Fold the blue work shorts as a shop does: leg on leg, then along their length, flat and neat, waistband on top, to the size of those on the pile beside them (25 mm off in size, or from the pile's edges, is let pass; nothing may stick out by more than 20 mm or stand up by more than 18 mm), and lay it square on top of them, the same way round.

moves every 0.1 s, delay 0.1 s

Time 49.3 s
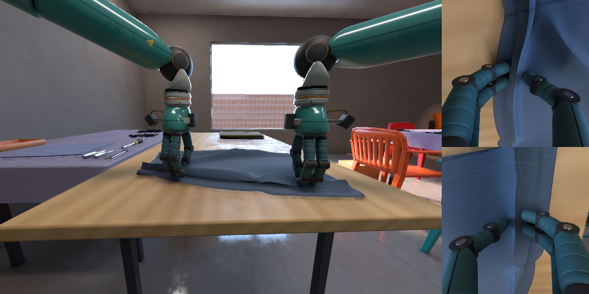C511 R546531333500600500494500400015t500483645i512515647m488515647e609464295 L477531343500600500527500596014t500516645i512486647m488485647e420448302 E497511

Rt500504500i500494500m500495500 Lt500495500i500505500m500505500
Rt500504500i500494500m500495500 Lt500495500i500506500m500505500
Rt500504500i500494499m500495500 Lt500495500i500506500m500506500
Rt500504500i500494499m500495500 Lt500495500i500506500m500506500
Rt500504500i500494500m500495500 Lt500495500i500506500m500506500
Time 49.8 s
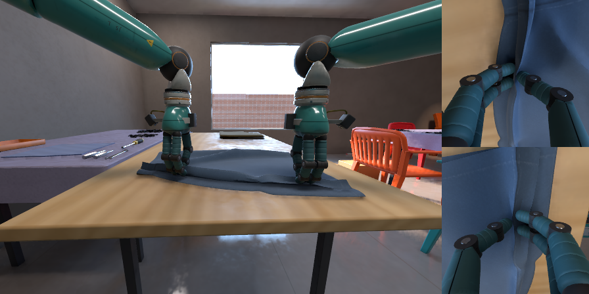C511 R546531333500600500494500400003t500488645i512507647m488508647e609464295 L477531343500600500527500596000t500509646i512493647m488492647e420448302 E497511

Rt500505500i500495500m500495500 Lt500494499i500506499m500506499
Rt500505500i500495500m500495500 Lt500497499i500504499m500503499
Rt500506500m500495500 Lt500487494i500511494m500510495
Rt500507499 Lt500478488i500519490m500517491
Rt500508496i500492496m500494497 Lt500472483i500523487m500522488
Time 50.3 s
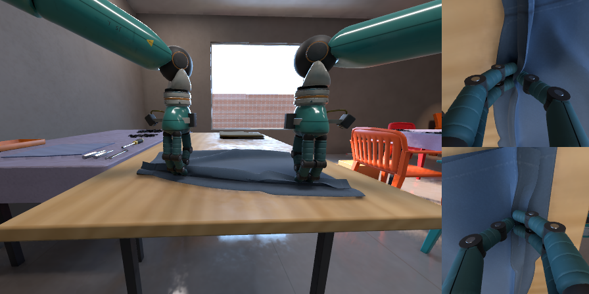C511 R546531333500600500494500400000t500491647i512504648m488504648e609464295 L477531343500600500527500596000t500507646i512496648m488495647e420448302 E497511

Rt500518491i500485493m500486493 Lt500473484
Rt500526484i500478488m500479488
Rt500528483i500477487m500478488
hold
Rt500526484i500479488
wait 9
R501499498501500500500 L500498498501500500500
R501497496502500500500 L500497496502500500500
R501495494503500501500 L500495496502500500500
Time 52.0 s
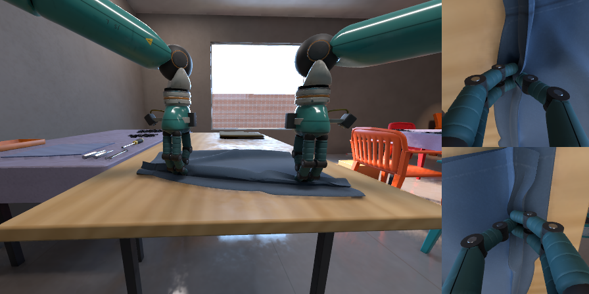C511 R546531332500600501494501400000t500493646i512501647m488501646e610463295 L477531343500600501527499596000t500507646i512496647m488496647e419447301 E497511

R500495493503500501500 L500495495502500500500
R501495492502500500500 L500494494503500500500
R501495492503500500500 L500495494503500500500
R501496492503500500500 L500496494503500500500
R502497491503500500500 L500497493503500500500
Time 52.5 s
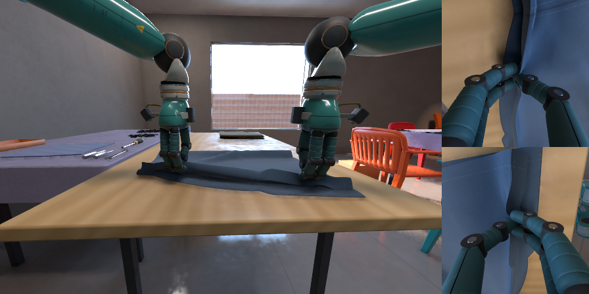C511 R546528328500600507494507400000t500493646i512501647m488501646e613462292 L477528340500600507527494596000t500507646i512496647m488496647e417444299 E497511

R502499491503500500500 L500498493504500500500
R501500491503500500500 L500500493504500500500
R501502492503500500500 L500502493503500501500
R501503492503500500500 L500503493503500501500
R501504492503500500500 L500503494503500500500
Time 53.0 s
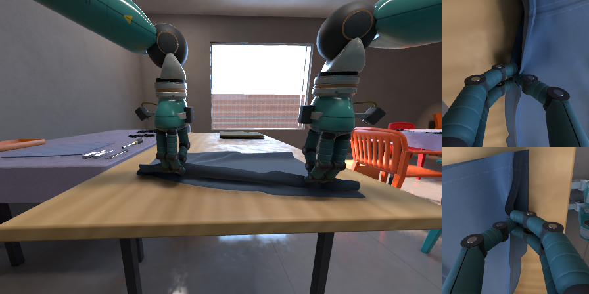C511 R547528323500599513494513401000t500493646i512501647m488501646e616461289 L477528336499599513527487595000t500507646i512496647m488496647e415442298 E497511

R501503493503500500500 L500503495503500500500
R501503494502500500500 L500503495502500500500
R501503496502500500500 L500503496502500500500
R501502497
hold
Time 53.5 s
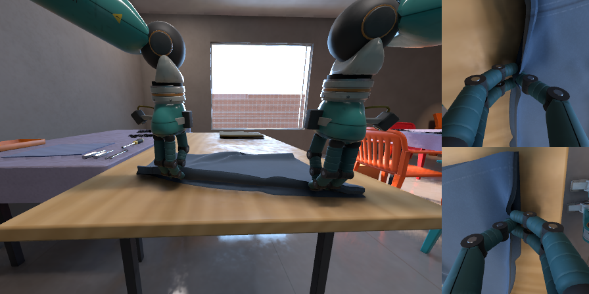C511 R547530321500598517494517402000t500493646i512501647m488501646e617461287 L477530334499598518527483595000t500507646i512496647m488496647e414441297 E497511

hold
R500500500
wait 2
R500500499t500524486i500482490m500483490 L500500499t500477486i500520489m500519490
Rt500510493i500496495m500496496 L500500498t500490493i500507495m500506496
R500500498t500490499i500515500m500515500 L500500498t500510499i500488499m500488500
Rt500480500i500520499m500521500 L500500498t500520500i500483499m500481500
